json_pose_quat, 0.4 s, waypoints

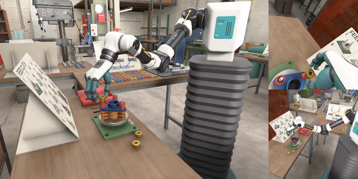R 620 -408 130, 0 0 -100, 97 -26 0, 36, tips 15 21 124, 24 72 125, 6 73 125, -10 41 66, -21 39 60. Base. Camera 1135 -44 373, -87 -38 -33, -40 92 1
{"arm": {"position": [0.620, -0.408, 0.130], "rotation": [0.001, -0.793, -0.609, 0.002], "gripper": 0.036, "thumb": [0.015, 0.021, 0.124], "index": [0.024, 0.072, 0.125], "middle": [0.006, 0.073, 0.125], "ring": [-0.010, 0.041, 0.066], "little": [-0.021, 0.039, 0.060]}, "base": [0.000, 0.000, 0.000]}

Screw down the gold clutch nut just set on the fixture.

{"arm": {"position": [0.639, -0.396, 0.131], "rotation": [0.001, -0.794, -0.608, 0.001], "index": [0.024, 0.073, 0.125]}, "base": [0.000, 0.000, -0.001]}
